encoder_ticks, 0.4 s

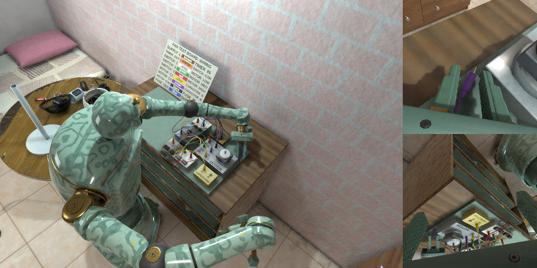R joints 119 28 -100 57 -93 118 54, 595 -181 1061, -18 34 -92, -89 -46 1, 110. L joints 69 37 -45 42 143 -103 120, 626 291 853, 10 -81 -58, -99 -12 0, 25. Torso joints 254. Base. Camera 455 -513 1948, -4 64 -77, 99 15 7
3398,2368,906,2697,992,3392,2660,110,2833,2472,1533,2525,3679,877,3418,25,254,0,0,2048

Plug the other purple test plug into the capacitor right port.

3398,2368,906,2696,992,3392,2659,110,2826,2452,1536,2482,3669,879,3381,25,254,0,0,2048
